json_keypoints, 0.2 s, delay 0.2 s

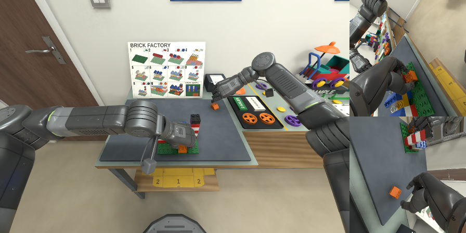R 659 -219 72, 48 16 -86, -46 89 -9, 23, tips 15 20 124, 15 74 125, 6 43 74, -10 41 66, -22 39 60. L 409 -30 42, 26 0 -97, -2 100 0, 15, tips 15 -27 124, 16 -68 125, 7 -45 62, -10 -43 56, -22 -41 51. Base. Head 0 34. Camera 184 -1 436, 70 0 -72, 0 -100 0
{"right": {"points": [600.9, -237.8, 175.6, 668.6, -238.2, 74.1, 648.8, -199.7, 70.1], "thumb": [15.0, 20.1, 124.0], "index": [14.8, 73.7, 125.2], "middle": [6.5, 43.4, 74.2], "ring": [-9.7, 40.5, 65.8], "little": [-21.5, 39.0, 59.8]}, "left": {"points": [378.2, -29.8, 157.9, 408.7, -12.2, 41.8, 409.3, -47.0, 41.9], "thumb": [15.4, -26.8, 124.0], "index": [15.7, -68.1, 125.2], "middle": [6.7, -45.2, 62.2], "ring": [-9.9, -43.1, 55.8], "little": [-21.7, -41.4, 51.0]}, "base": [0.0, 0.0, 0.000], "head": [-0.002, 0.595]}

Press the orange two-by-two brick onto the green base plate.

{"right": {"points": [600.9, -237.9, 175.6, 668.7, -238.3, 74.1, 648.8, -199.6, 70.1], "thumb": [15.1, 19.9, 124.0], "index": [14.7, 73.2, 125.2], "middle": [6.4, 43.7, 73.8], "ring": [-9.8, 40.4, 65.1], "little": [-21.3, 39.0, 60.0]}, "left": {"points": [377.9, -29.7, 153.5, 408.5, -19.4, 37.5, 408.9, -39.4, 37.5], "thumb": [17.2, -47.9, 117.9], "index": [17.7, -47.2, 118.2], "middle": [6.7, -44.4, 62.7], "ring": [-9.9, -43.1, 56.8], "little": [-21.0, -40.6, 51.8]}}
